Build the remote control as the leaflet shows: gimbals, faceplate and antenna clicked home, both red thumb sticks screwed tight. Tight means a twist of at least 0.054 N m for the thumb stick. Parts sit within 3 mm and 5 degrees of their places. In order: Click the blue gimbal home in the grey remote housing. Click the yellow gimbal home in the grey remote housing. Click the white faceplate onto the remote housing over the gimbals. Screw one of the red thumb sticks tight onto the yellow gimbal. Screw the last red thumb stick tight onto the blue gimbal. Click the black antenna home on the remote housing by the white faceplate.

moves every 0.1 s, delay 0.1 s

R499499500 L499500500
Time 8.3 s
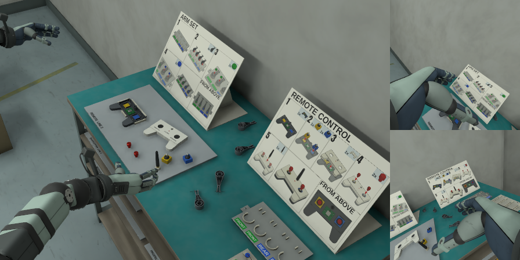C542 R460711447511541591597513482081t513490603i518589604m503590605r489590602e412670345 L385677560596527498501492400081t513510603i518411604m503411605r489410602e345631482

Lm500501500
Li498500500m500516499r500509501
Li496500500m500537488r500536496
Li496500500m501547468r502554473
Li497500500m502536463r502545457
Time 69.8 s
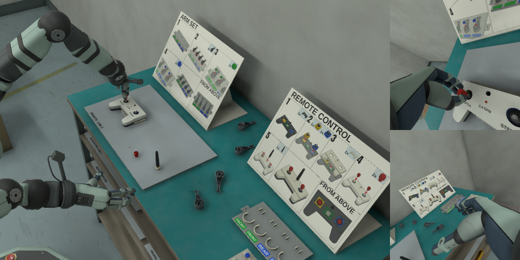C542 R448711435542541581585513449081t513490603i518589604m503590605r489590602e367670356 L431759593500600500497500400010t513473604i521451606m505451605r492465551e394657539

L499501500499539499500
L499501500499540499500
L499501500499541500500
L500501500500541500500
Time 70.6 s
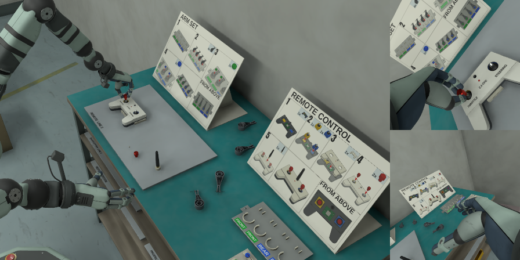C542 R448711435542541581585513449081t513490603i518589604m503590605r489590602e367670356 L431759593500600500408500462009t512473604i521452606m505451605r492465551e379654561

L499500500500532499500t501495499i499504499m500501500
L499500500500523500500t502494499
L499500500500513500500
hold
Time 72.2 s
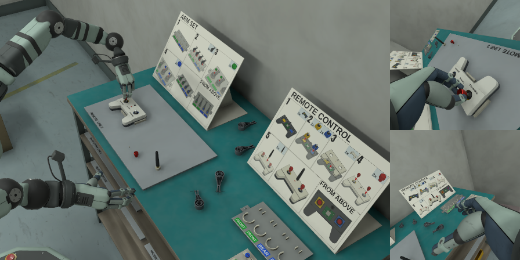C542 R448711435542541581585513449081t513490603i518589604m503590605r489590602e367670356 L431759593500600500464500593009t514473605i521451606m505451605r492465551e378686582

L499500501500539499500
L499500500500539500500
L499499499500537501500
L500500498499531501500
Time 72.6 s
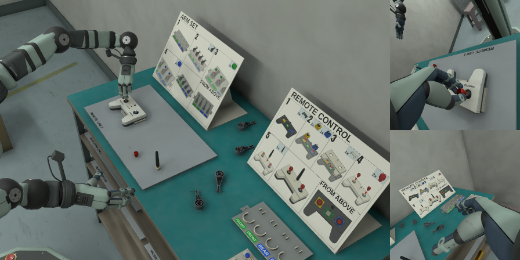C542 R448711434542541581585513449081t513490603i518589604m503590605r489590602e367670356 L431759594501600501520499598009t513472604i520450606m505450605r492465551e383698581

L500500498499522500500
L499499499500512500500
hold
hold
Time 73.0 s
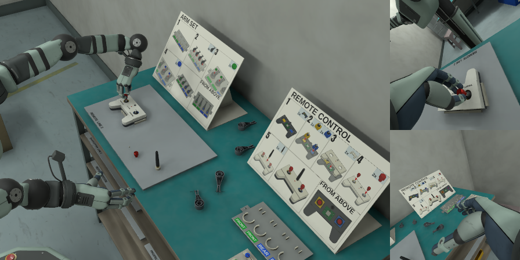C542 R448711435542541581585513449081t513490603i518589604m503590605r489590602e367670356 L431760593500600500546500589009t513472604i520450606m505450605r492465551e386700579

hold
L499499499500502500500t500498499i500503499
L499499499500504500500t500501500i500501500m500501500
L499499499500505500500i500499500m500499500e504497497
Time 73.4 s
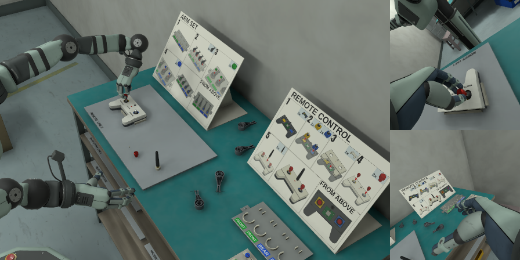C542 R448711435542541581585513449081t513490603i518589604m503590605r489590602e367670356 L431760593500600500548500588010t513473604i520450606m505450605r492465551e386700578

Le503494498
L498499500500492499500t500501500i499499500m500498500
L498499500501479499500i500499500m500498500
L498500500501464500500t500505500i499495500m500494500
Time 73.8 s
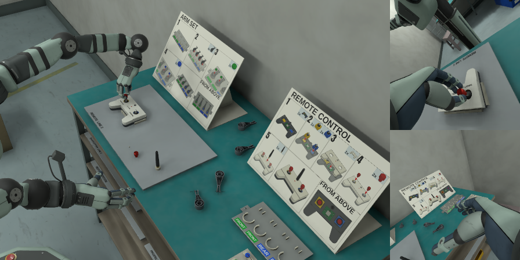C542 R448711435542541581585513449081t513490603i518589604m503590605r489590602e367670356 L431760594501600500538499593013t513474604i520448606m505448606r492465551e384697580

L498500499500453500500t500505500i500492499m500493500r500501502
L498500498500450500500i500494499m500495500r500501504
L499500497499452500500i500498499m500498500
L500499497499451500500i500501500r500500503
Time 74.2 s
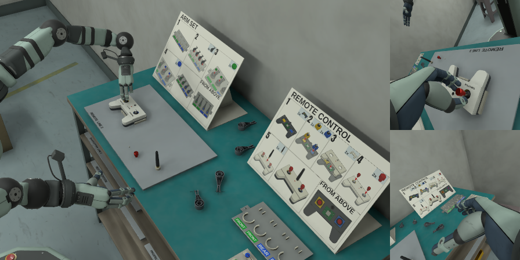C542 R448711435542541581585513449081t513490603i518589604m503590605r489590602e367670356 L431760593500600500471500596024t512478604i520441605m505442606r492466554e377685583

L499499499500448500500m500501500
L498499501501446500500
L497500501501445500500
L498500500501446500500
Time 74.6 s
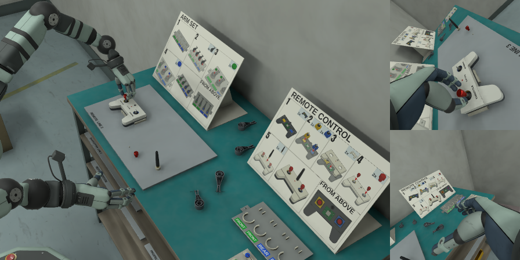C542 R448711435542541581585513449081t513490603i518589604m503590605r489590602e367670356 L431760594500600500412501548024t512479604i520443605m505443606r492466555e375666575

L499500499501447500500
L499500499501446501500
L499500499501446501500
L500499499501447500500
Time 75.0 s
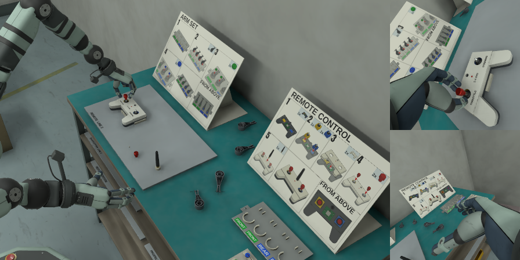C542 R448711435542541581585513449081t513490603i518589604m503590605r489590602e367670356 L431760594500600500404500472024t512479604i520443605m505443605r492466555e377655564

L500499499501446500500
L499499499501446500500
L500499500501446500500
L500500500500446500500
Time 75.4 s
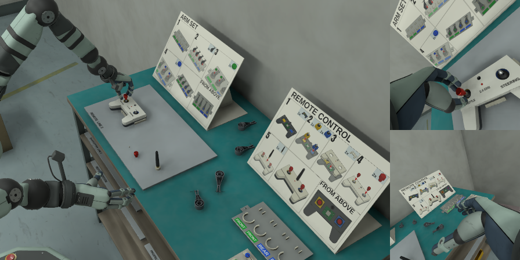C542 R448711435542541581585513449081t513490603i518589604m503590605r489590602e367670356 L431760593500600500450500413023t512479604i520443605m505443605r492466555e388654547

L500500500500445500500
L499499501501445500500
L499499501501445500500
L499499500501446500500
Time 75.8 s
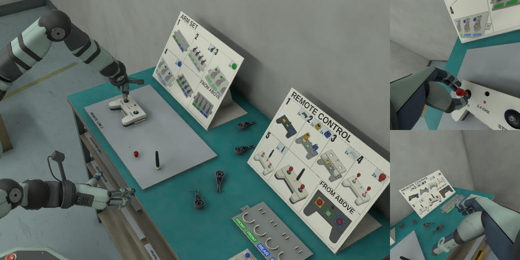C542 R448711434542541581585513449081t513490603i518589604m503590605r489590602e367670356 L431760593501600500527500404023t512479604i520443605m505443606r492466555e398662541

L499500500500446500500
L499500500500446500500
L498500500500446501500
L499499500500446500500
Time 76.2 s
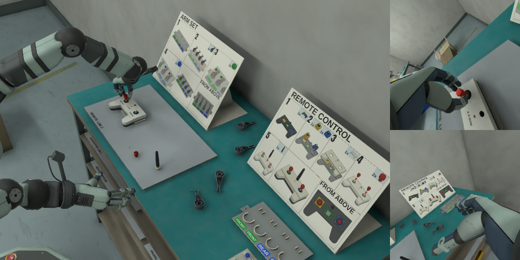C542 R448711435542541581585513449081t513490603i518589604m503590605r489590602e367670356 L431760593500600501587500451023t512479604i520443605m505443605r492466555e405678543

L499499500500446500500e510552513
L499499500500455500500
L499498499499466500500
L499498499499480499500
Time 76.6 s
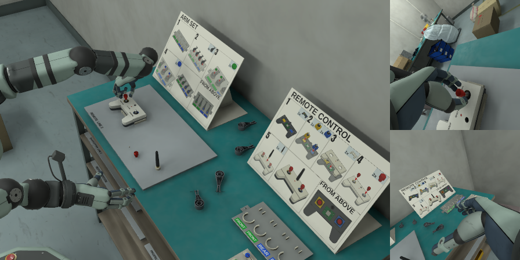C542 R448711435542541581585513449081t513490603i518589604m503590605r489590602e367670356 L432760593500600501599500515023t512479604i520443605m505443605r492466555e407695549

L498498499500492500500
hold
L499499499500500500500
hold
